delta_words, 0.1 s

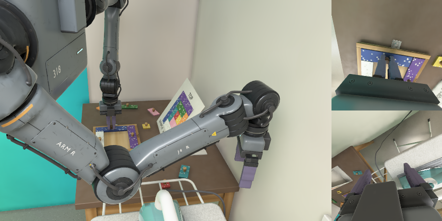R 231 507 603, 0 100 0, -10 0 -100, 94. L -210 752 1163, 0 100 0, 98 0 20, 12. Base. Camera 782, 3 49 87, 100 -6 0

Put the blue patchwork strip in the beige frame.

L right 0 tipaway 0 open 15 B500500500
